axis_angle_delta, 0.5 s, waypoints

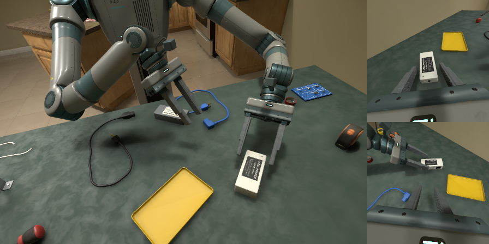R 589 142 129, 45 43 -78, 66 -75 -4, 42. L 716 295 45, 68 -51 -53, -60 -80 0, 78. Camera 1026 78 516, -73 6 -68, 17 98 -9

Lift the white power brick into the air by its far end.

right position: 0.0 0.0 0.0; rotation: 0.46 -0.09 0.88 0.9
left position: 1.1 -0.8 -2.6; rotation: 0.27 -0.66 0.70 0.1
